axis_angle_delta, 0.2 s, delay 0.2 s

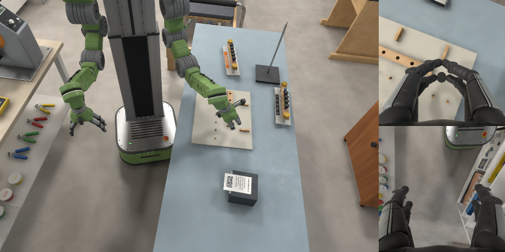R 423 -264 62, 0 0 -100, 0 100 0, 126, tips 18 -74 147, 18 74 147, -18 74 147, -18 -74 147. L 511 425 94, -4 49 -87, 100 7 -1, 0, tips 18 6 146, 18 -7 147, -18 -17 146, -18 17 146. Base. Camera 1224 15 1143, -56 15 -82, 19 98 5

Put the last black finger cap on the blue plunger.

right position: 0.0 0.1 0.0; rotation: -0.75 0.66 0.00 0.2; index: 0.0 0.0 0.0; middle: 0.0 0.0 0.0; ring: 0.0 0.0 0.0
left position: -2.9 9.8 1.1; rotation: -0.48 -0.12 0.87 9.9; thumb: 0.0 -0.2 -0.1; index: 0.0 0.4 -0.2; middle: 0.0 0.4 -0.2; ring: 0.0 -0.4 -0.2
base: 0.0 0.0 0.0
